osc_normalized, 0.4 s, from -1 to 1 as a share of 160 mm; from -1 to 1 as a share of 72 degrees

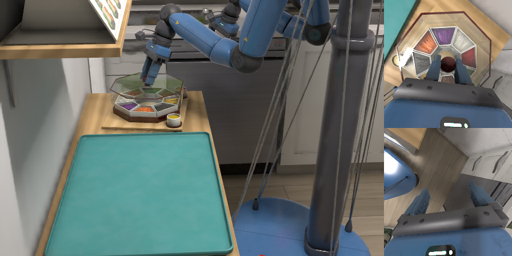R 359 -275 916, 35 -8 -93, 81 -48 34, 94. L 521 81 902, 31 26 -91, 66 -75 0, 35. Base. Camera -9 1533 1479, 22 -87 -44, -97 -25 0

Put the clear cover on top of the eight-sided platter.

[0.000, 0.000, 0.000, 0.000, 0.000, 0.000, -1.00, -0.003, -0.001, -0.163, 0.000, 0.000, 0.000, 0.47, 0.000, 0.000, 0.000]
